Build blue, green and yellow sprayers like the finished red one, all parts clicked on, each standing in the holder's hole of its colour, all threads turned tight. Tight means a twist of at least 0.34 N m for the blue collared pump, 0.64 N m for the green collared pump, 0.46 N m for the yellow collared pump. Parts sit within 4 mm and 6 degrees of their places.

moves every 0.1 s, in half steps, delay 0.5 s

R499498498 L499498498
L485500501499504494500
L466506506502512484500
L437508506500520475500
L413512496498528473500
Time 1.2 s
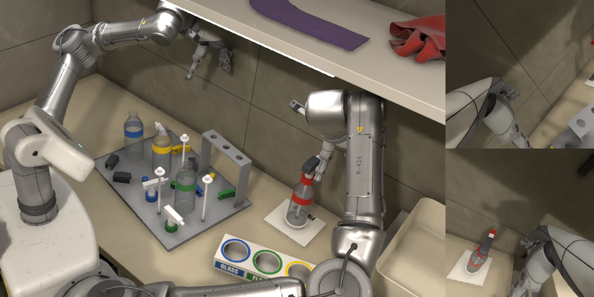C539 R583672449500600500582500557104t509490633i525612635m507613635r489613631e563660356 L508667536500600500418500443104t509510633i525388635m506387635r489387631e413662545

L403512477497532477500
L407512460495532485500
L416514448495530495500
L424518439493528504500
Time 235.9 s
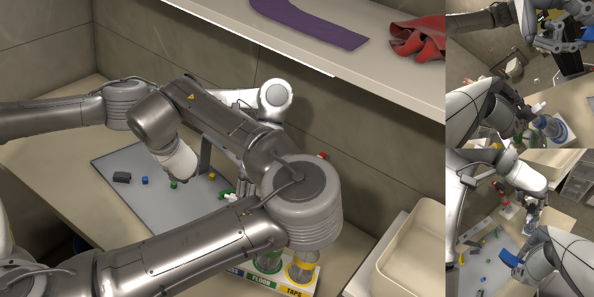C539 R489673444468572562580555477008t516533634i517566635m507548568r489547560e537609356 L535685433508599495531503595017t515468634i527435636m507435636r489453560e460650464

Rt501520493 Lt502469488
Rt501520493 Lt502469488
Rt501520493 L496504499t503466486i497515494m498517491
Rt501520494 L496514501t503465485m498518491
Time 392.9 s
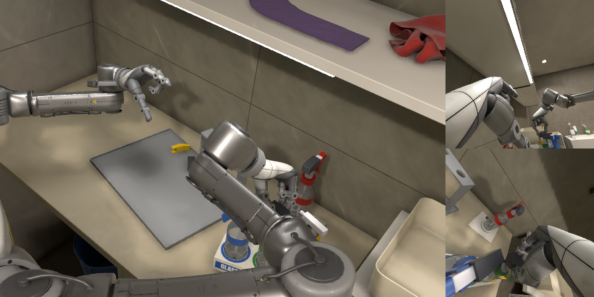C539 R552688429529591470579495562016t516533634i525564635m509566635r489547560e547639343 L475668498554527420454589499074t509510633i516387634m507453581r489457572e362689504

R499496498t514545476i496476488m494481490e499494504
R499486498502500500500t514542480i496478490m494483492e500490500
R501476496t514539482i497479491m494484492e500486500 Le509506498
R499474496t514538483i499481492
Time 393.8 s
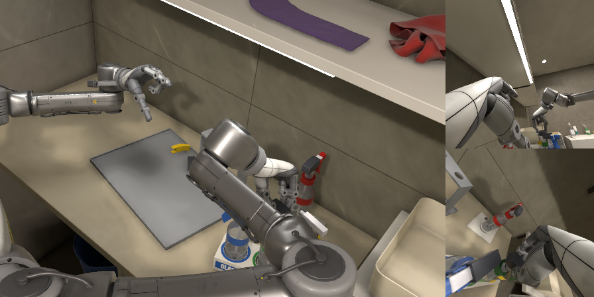C539 R552686428529591470579495561017t516533634i524565636m508566635r489547560e547637342 L475668498554527420454589499074t509510633i516387634m507453581r489457572e362689503

Rt515534486
Rt515533486i498482493
Rt515533486
R500496498t515533486i499482493
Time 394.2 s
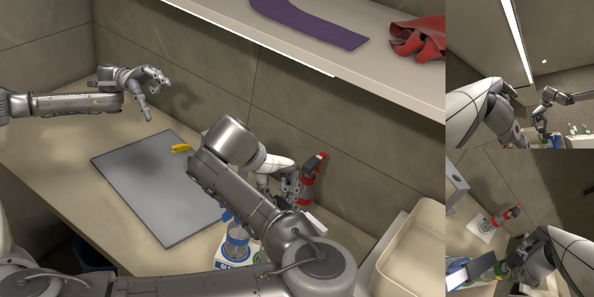C539 R552683428530591470579494561017t516533634i525565636m507566635r489547560e546636342 L475668498554527420454589499074t509510633i516387634m507453581r489457572e362690503

R497496495t515533486
R492498492t515533487
R492498492t515533487i498481493m498485493
R495498495t515533486
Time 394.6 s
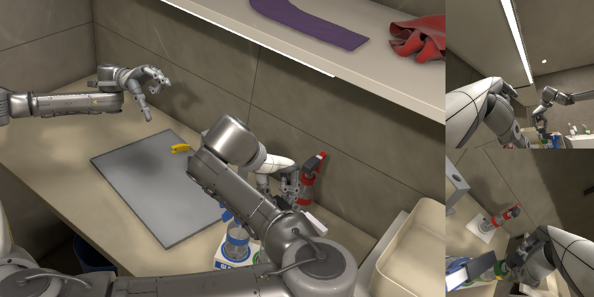C539 R552683428530591470579494561017t516533634i523565636m508566635r489547560e546636342 L475668498554527420454589499074t509510633i516387634m507453581r489457572e362690503

Rt515533486
Rt515533486i497481492m499484492
Rt515533486
Rt515533486
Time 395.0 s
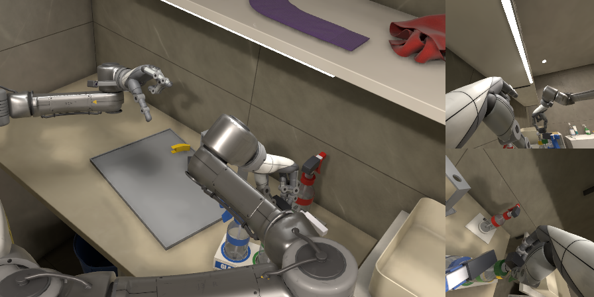C539 R551683428530591470579494561017t516533634i525565636m508566635r489547560e547636342 L475668498554527420454589499074t509510633i516387634m507453581r489457572e362690503

Rt515533486
Rt515533487i499482493
Rt515533487
R498496500t515533486
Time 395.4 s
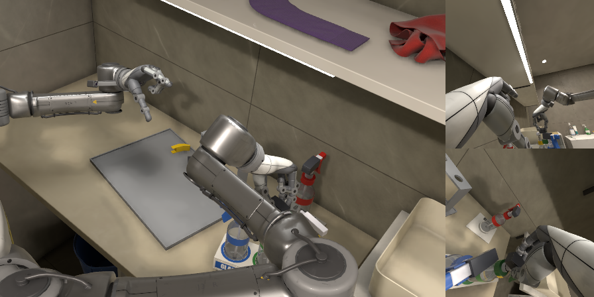C539 R551683428530591471579494561017t516533634i525565636m506566635r489547560e547636342 L475668498554527420454589499074t509510633i516387634m507453581r489457572e362690503

R498496501t515533486i497481492
Rt515533486
Rt515533486
Rt515533487i498482493
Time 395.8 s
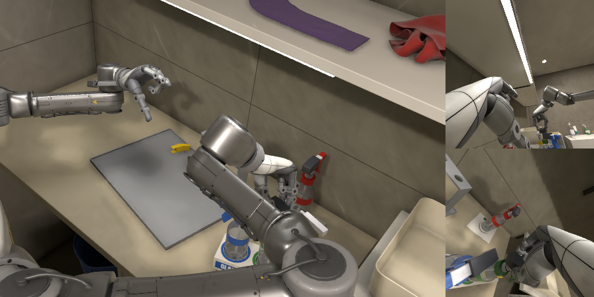C539 R551683428530591470579494561017t516533634i524565636m506566635r489547560e547636342 L475668498554527420454589499074t509510633i516387634m507453581r489457572e362690503

Rt515533487
Rt515533487
Rt515533487
Rt515533486
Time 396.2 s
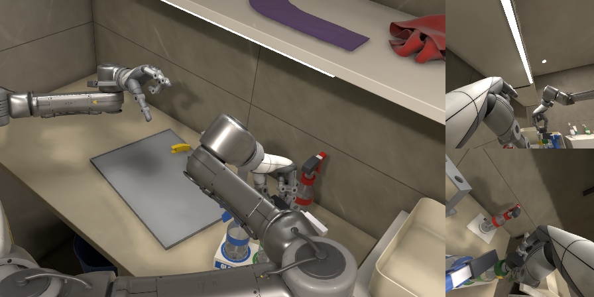C539 R551683428530591470579494561017t516532634i524565636m507566635r489547560e546636343 L475668498554527420454589499074t509510633i516387634m507453581r489457572e362690503

Rt515533486
R499494498t515533486 L500492492502506499500t501495501i500508502
R497480497t515533487 L499478477507518496500t501492501i500511502
R497466497t515533487 L499458459512530493500t502489501i500513501
R497460495t515533487 L501440434515542489500t502489500i500511500
R501462496t515533486m500485493 L500438420515544489500t502490500i500510500
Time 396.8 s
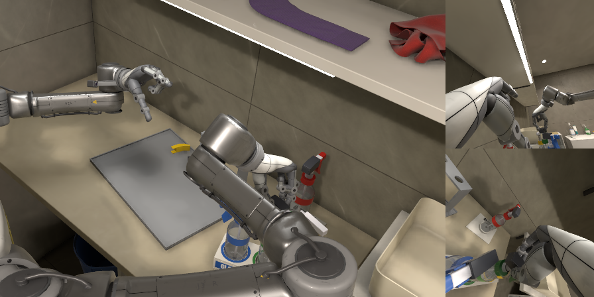C539 R551683428530591470579494561017t516532634i523565636m506566635r489547560e546636343 L475668498554527420454589499074t509510633i516387634m507453581r489457572e362690503

R509462498t515533486 L498454419512538491500t502491500i500510500
R510464494498498501500t515533486 L495476431510526494500t502491500i500510500
R501466486495490505500t515533486 L494494447t502490500i500510500
R485470474488478509500t515533486 L494502464t502490500i500511500
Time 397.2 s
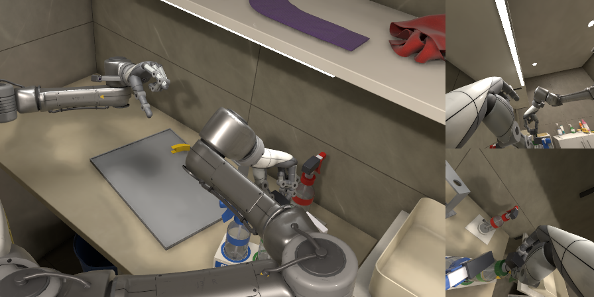C539 R550679428530591470579494562017t516532634i523565636m506566635r489547560e546634343 L475663492542530414458590511057t510500634i517401636m507453581r489457572e367687505

R466480459477460517500t515533486e500474455 L496502481t502491500i500511500
R453490456472448522500t515533486e499474452 Lt501492500i499506500
R445496465471442526500t515533486 Lt501493500i499506500
R438502477473440529500t515533486 Lt502492500i500505500
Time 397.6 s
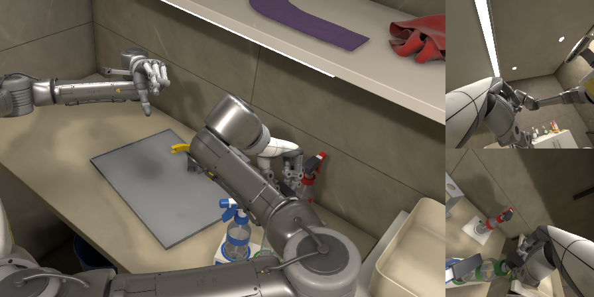C539 R552672428529591470578496563017t516532634i523565636m508566635r489547560e546630342 L474655477523536409468591528039t512489634i517413636m507453581r489457572e377681507

R429506490475438529500t515533486 Lt500497499i501509498m500500499r500500499
R422508498479438530500t515533486 Lt500501500i500502500m500500499r500500499
R419506506483436531500t515533486 Lt500499500m499500500r500500499
R416506509486436532500t515533486 Lt500497500i500502500m500500501
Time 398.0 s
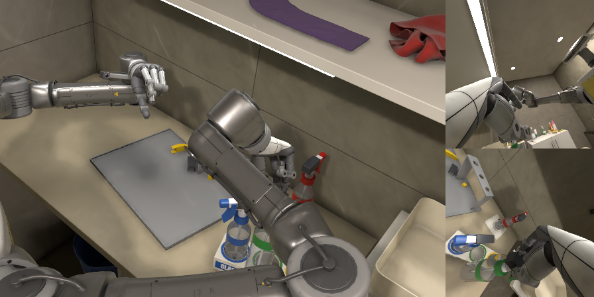C539 R544668420528589464555516582017t516533634i523565636m508566635r489547560e546625334 L473656473523536409468591528023t514478634i516424636m507453580r489457572e377683507

R412506515490436533500t515533486 Lt501484496i502515495m500500498r500500498
R411506522494436534500t515533486 Lt500498500i500499499m501500500r500500501
R407504528501436533500t515533486 Li499495501
R406500532506438534500t515533486 Lm500500501
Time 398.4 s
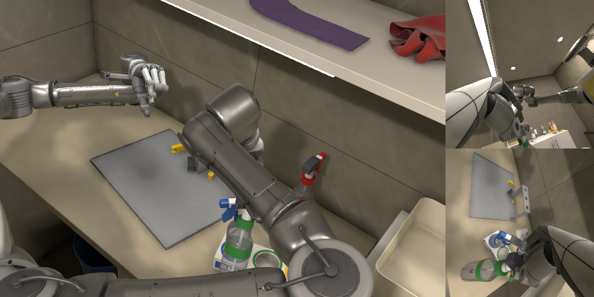C539 R529670418528588461509538592017t516533634i523565636m508566635r489547560e545623332 L473656474523535409468591527016t515474634i517430635m507453580r489457571e377683507

R406496534512440536500t515533486e499540547
R405494538518442537500t515533486e496544552 Li500499500
R406490542526444537500t515533486
R410484545535448537500t515533486
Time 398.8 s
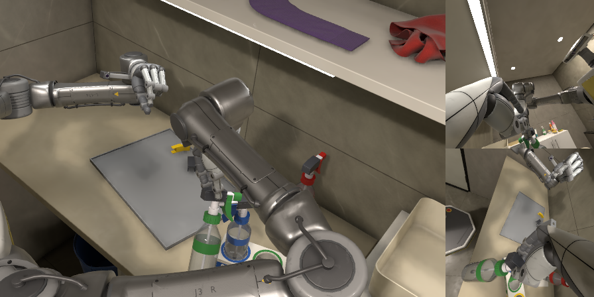C539 R511671423524592469457539582017t516533634i523565636m508566635r489547560e546626338 L473656473523535409468591527006t516466633i517435634m507453579r489457570e377683507

R415480546541454536500t515533486
R424476546547460536500t515533486 L499498496
R436472547556468532500t515533486
R453470543562478527500t515533486
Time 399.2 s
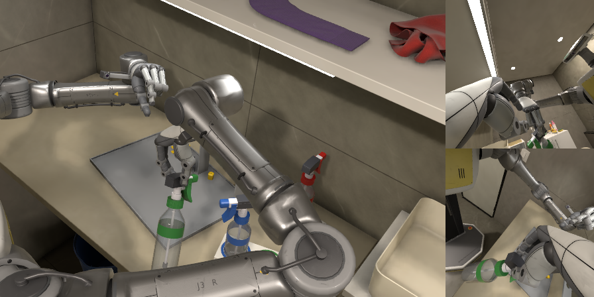C539 R491671431511599487419516557017t516533634i523565636m508566635r489547560e545633348 L473656474523535409468591527013t515470634i516429635m507453580r489457571e377683507

R477472536567490522500t515533486
R502478527562498514500t515533486e497580469
R519488515550506507500t515533486
R521496505532508503500t516533486
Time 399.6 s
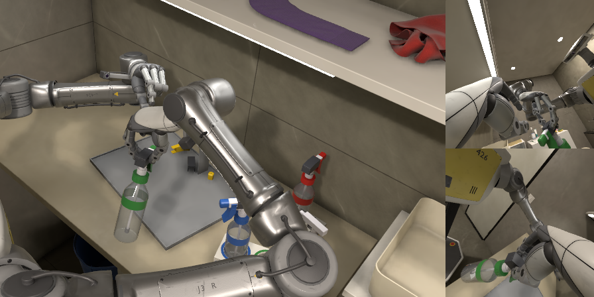C539 R473666443486597518405481527017t516533634i523565636m508566635r489547560e544648357 L473656474523535409468591527013t515471634i517429635m507453580r489457571e377683507

R513498499516504500500t516533486 L499498498500502500500
Rt516533486
R499500498500500500500t516533486
Rt516533486
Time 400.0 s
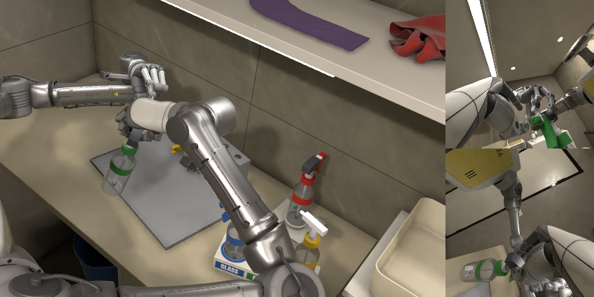C539 R469660452473578557408462507017t516533634i523565636m508566635r489547560e542665355 L473656474523535409468591527013t515471634i517429635m507453580r489457571e377683507

R499498498t516533486
Rt516533486
Rt516533486
Rt516533486
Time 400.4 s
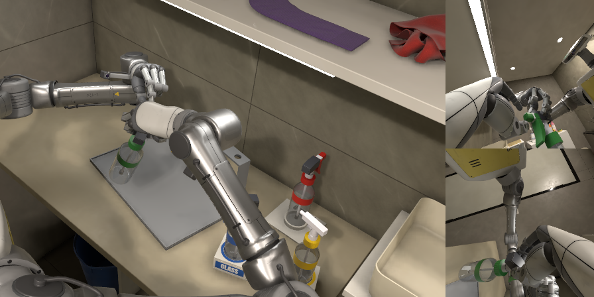C539 R472660453474571565408461506017t516533634i523565636m508566635r489547560e542670351 L473656474522535409468591528013t515471634i517429635m507453580r489457571e377683507

R497498497t516533486
Rt516533486
Rt516533486
Rt516533486
Rt516533487
Rt516533487
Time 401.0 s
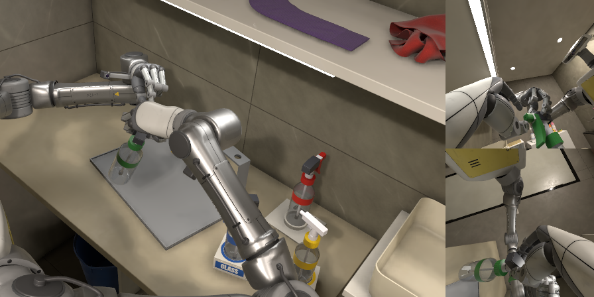C539 R472660453474571565408461506017t516533634i523565636m508566635r489547560e542670351 L473656474522535409468591528013t515471634i517429635m507453580r489457571e377683507

Rt516533486 L500502492
Rt516533486 L501506486
Rt516533486 L500508482
Rt516533487 L498504481
Rt516533487 L498502483
Rt516533487 L497500485
Rt516533486 L498500489
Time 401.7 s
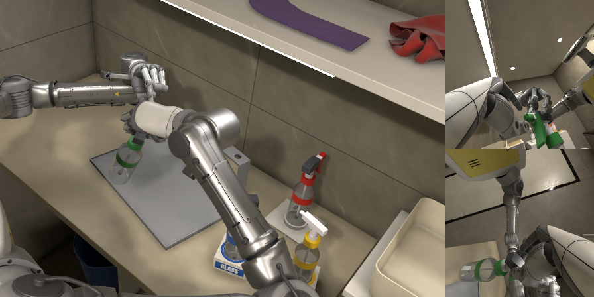C539 R471660453474571565408461506017t516533634i523565636m508566635r489547560e542670351 L473656473522535409468591528013t515471634i517429635m507453580r489457571e377683507

Rt516533486
Rt516533486
Rt516533487 Lt501498500i500502500
Rt516533487 Lt501495500i500504500
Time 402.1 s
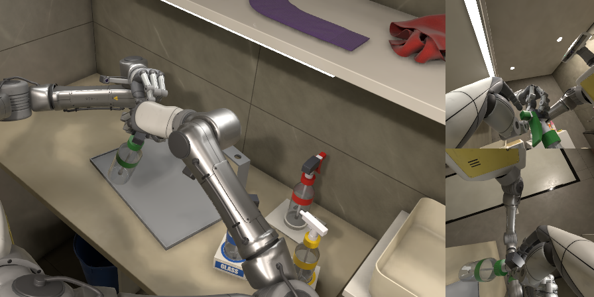C539 R471660453474571565408461506017t516533634i523565636m508566635r489547560e542670351 L473658470522535409468591528013t515471634i517429635m507453580r489457571e376684506

Rt516533486
Rt516533486 Li500504500
Rt516533486 Lt500497500i500504500
Rt516533486 Lt500497500i500504500
Rt516533486 Lt500497500i500505500
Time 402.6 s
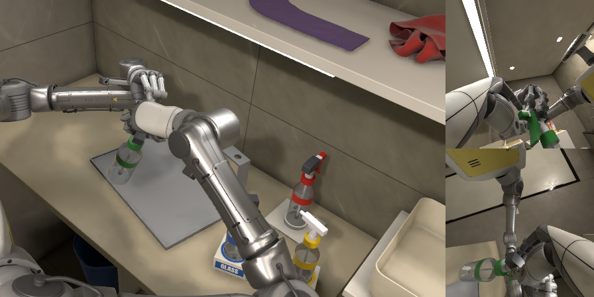C539 R471660453474571565408461506017t516533634i523565636m508566635r489547560e542670351 L473658469522535409468591528012t515470634i517430635m507453580r489457571e376685506

Rt516533486 Lt500498499i501504499
Rt516533486 Lt501486495i502514494m500500498r500500498
Rt516533486 Lt503475490i505524489m500500496r500500497
Rt516533486m497484492 Lt503470488i505528487r500500497
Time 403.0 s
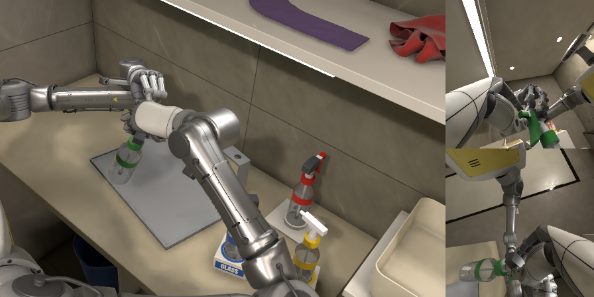C539 R471660453474571565408461506017t516533634i523565636m508566635r489547560e542670351 L473658469522535409468591528005t516465634i517434635m507453580r489457571e376685506

Rt516533486 Lt503471488m500500497r500500497
Rt516533486m498484492 Lt503472488m500500497r500500497
Rt515533486 Lt503472488m500500497r500500497
Rt515533486 Lt503473488i504528486m500500497r500500497
